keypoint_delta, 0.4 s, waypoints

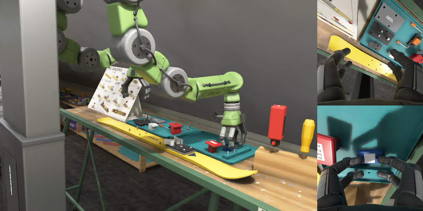R 311 372 1041, 11 99 -9, 66 0 75, 30, tips 18 -23 131, 18 23 131, -18 23 131, -18 -23 131. L -105 239 1378, 0 100 0, 94 0 -33, 94, tips 18 55 147, 18 -55 147, -18 -55 147, -18 55 147. Base. Camera 1249, 1 20 98, 100 -4 0

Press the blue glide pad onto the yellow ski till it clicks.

R501503501501500502495500495t500503500i500497500m500498500r500502500 L500500500505500498496500501t500500500i500499500m500499500r500500500 B500500500
